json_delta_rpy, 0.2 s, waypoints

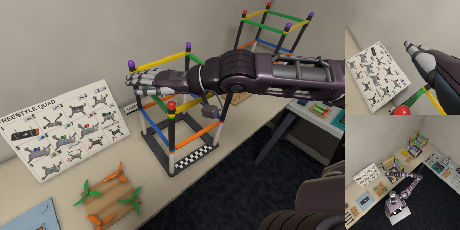R 428 -118 1188, 29 31 -91, 62 66 42, 24, tips 47 87 62, 22 120 81, 4 129 86, -15 121 82, -33 103 72. Base. Head -23 47. Camera 124 -34 1481, 63 -26 -73, -39 -92 0

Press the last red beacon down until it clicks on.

{"arm": {"position": {"x": -46.1, "y": 19.4, "z": 90.0}, "rotation": {"roll": 0.0, "pitch": -0.1, "yaw": 9.9}, "grip": 0.31, "thumb": {"thumb_x": 0.9, "thumb_y": -0.6, "thumb_z": -0.2}, "index": {"index_x": 0.0, "index_y": -0.5, "index_z": 0.7}, "middle": {"middle_x": -0.1, "middle_y": -0.9, "middle_z": 0.6}, "ring": {"ring_x": -0.2, "ring_y": -0.6, "ring_z": 0.6}}, "base": {"forward": 0.1, "left": 0.3, "turn_left": 0.0}, "head": {"pan": 0.0, "tilt": 0.1}}
